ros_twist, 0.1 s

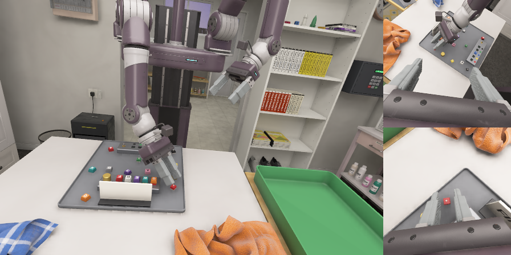R 502 28 49, 36 56 -75, 84 -54 0, 28. L 368 167 286, 30 -61 -73, -90 -43 -1, 94. Base. Camera 1004 2 433, -91 11 -39, 7 99 13

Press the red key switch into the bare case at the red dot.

right_twist: {linear: {x: 0.000, y: 0.000, z: 0.000}, angular: {x: 0.00, y: 0.00, z: 0.00}}
right_gripper: {position: 0.028}
left_twist: {linear: {x: 0.000, y: 0.000, z: 0.000}, angular: {x: 0.00, y: 0.00, z: 0.00}}
left_gripper: {position: 0.094}
cmd_vel: {linear: {x: 0.000, y: 0.000}, angular: {z: 0.00}}
